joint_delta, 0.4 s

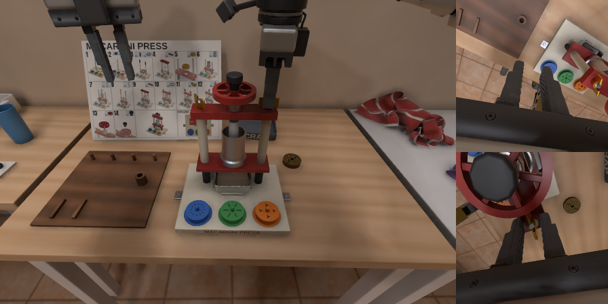R joints 111 19 -91 74 -73 101 -25, 492 -75 1026, 0 0 -100, 99 -16 0, 22. L joints 126 32 -107 76 119 -99 57, 488 184 1074, 0 0 -100, 26 -97 0, 22. Torso joints 321. Base. Head 0 40. Camera 125 0 1204, 76 0 -64, 0 -100 0

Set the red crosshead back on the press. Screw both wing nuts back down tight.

R498501499502498497501478 B500500500 E501500
